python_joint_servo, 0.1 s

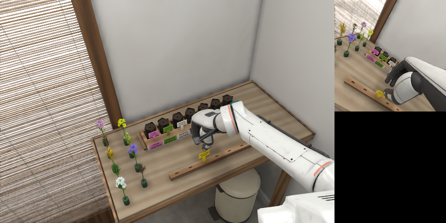R joints -8 -22 126 -15 43 -5, 509 75 132, 4 0 -100, 100 7 4, 16, tips 21 48 177, 34 85 178, 9 85 178, -14 57 94, -30 56 84. Torso joints 341. Base. Camera -79 356 918, 70 -19 -68, -33 -94 -8
arm.servo_j([-0.139, -0.391, 2.193, -0.269, 0.759, -0.086])
arm.gripper.move(0.016)
arm.move_thumb(0.021, 0.048, 0.177)
arm.move_index(0.034, 0.085, 0.178)
arm.move_middle(0.009, 0.085, 0.178)
arm.move_ring(-0.014, 0.057, 0.094)
arm.move_little(-0.030, 0.056, 0.084)
torso.move(0.341)
base.move(0.000, 0.000, 0.000)

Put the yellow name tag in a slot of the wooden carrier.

arm.servo_j([-0.137, -0.420, 2.227, -0.265, 0.773, -0.100])
arm.move_thumb(0.021, 0.048, 0.176)
arm.move_ring(-0.014, 0.057, 0.093)
arm.move_little(-0.030, 0.056, 0.083)
